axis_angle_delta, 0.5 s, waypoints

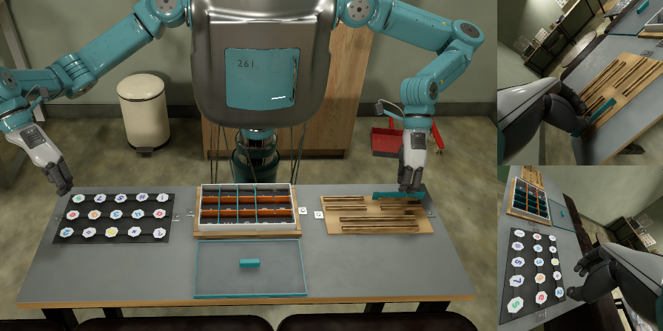R 520 -452 138, 0 0 -100, 71 71 0, 33, tips 15 23 125, 24 70 125, 7 70 125. L 447 331 55, 0 -1 -100, -100 5 -1, 13, tips 15 -33 125, 21 -61 125, 4 -61 125. Base. Camera 1209 -75 784, -75 3 -66, 3 100 1

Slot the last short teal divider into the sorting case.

right position: 0.0 0.0 0.0; gripper: 3.3; thumb: 0.0 0.0 0.0; index: 0.0 -0.1 0.0; middle: 0.0 0.0 0.0
left position: 0.0 0.3 -3.1; rotation: 0.06 0.11 0.99 2.8; thumb: 0.0 0.0 0.0; index: 0.0 0.0 0.0; middle: 0.0 0.0 0.0
base: 0.0 0.0 0.0
